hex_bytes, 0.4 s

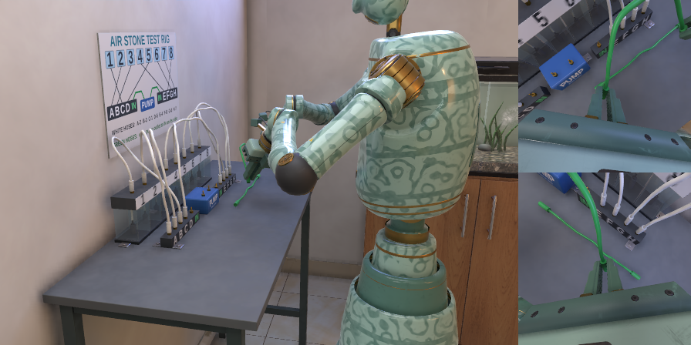R 11 419 1564, -49 87 -9, -56 -24 79, 10. L -29 407 1372, -45 81 38, 85 25 47, 10. Base. Camera 1304, 0 28 96, 100 0 0

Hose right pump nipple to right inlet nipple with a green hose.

ADE7518D9723A9CA7AFFF7AC5AD7B790FA9E5A6FFF800800800
